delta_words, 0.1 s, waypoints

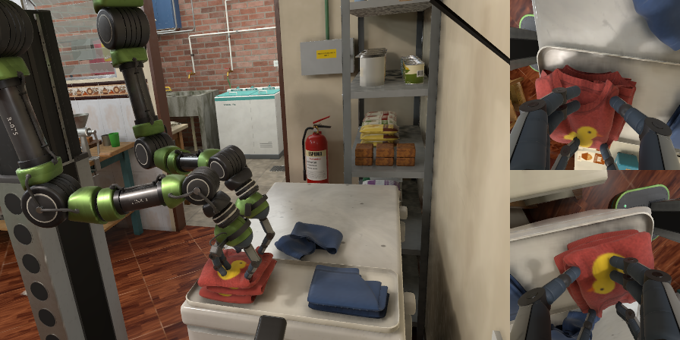R -89 517 840, -5 98 18, -92 -12 39, 42, tips 0 -30 146, 12 29 147, -12 28 146. L -57 518 950, -12 99 -6, 96 10 -28, 42, tips 0 30 146, 12 -29 147, -12 -29 146. Base. Camera 598, -3 30 95, 100 9 0

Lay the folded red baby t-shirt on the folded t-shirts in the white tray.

R right 1 down 12 tipnear 1 cw 1 tipright 4t500500500i500500500m500500500 L down 12 tipnear 1 tipright 4t500500500i500500500m500500500 B500499500
